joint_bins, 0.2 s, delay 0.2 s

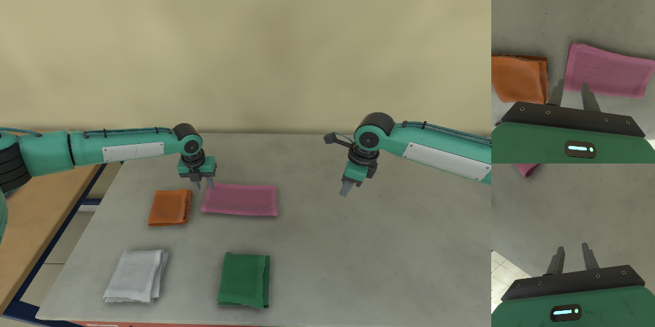R joints 79 58 -88 109 82 -85 -9, 541 -302 959, -1 -1 -100, 87 -49 -1, 35. L joints 83 35 -102 93 86 -69 57, 602 139 888, -1 -10 -99, -5 -99 10, 35. Torso joints 690. Base. Head 0 46. Camera 136 -1 1482, 69 0 -72, 0 -100 0

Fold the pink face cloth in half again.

128 128 128 128 128 128 128 82 123 124 128 121 127 130 124 81 128 128 128 128 128 128
